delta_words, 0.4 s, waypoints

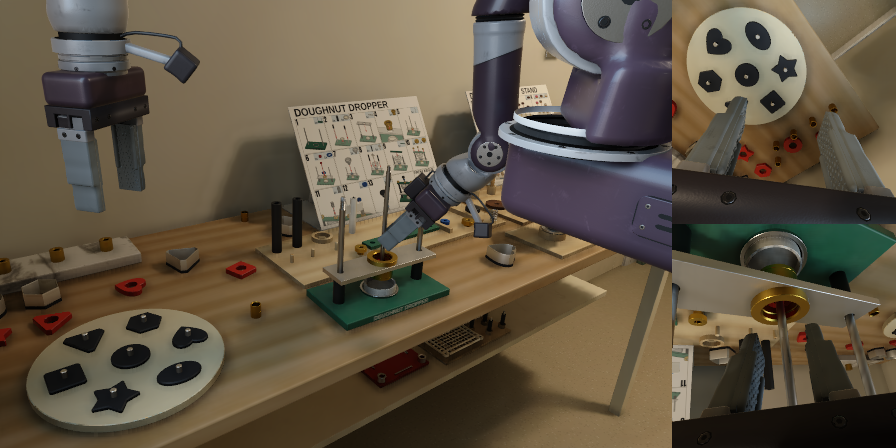R 109 356 812, -59 77 24, -38 0 -93, 36. L -233 184 522, -1 100 0, -23 0 -97, 61. Base. Camera 480, 1 38 92, 100 -3 0

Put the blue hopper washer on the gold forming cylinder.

R right 7 up 119 near 3 open 7 L right 0 tipaway 0 B500500500
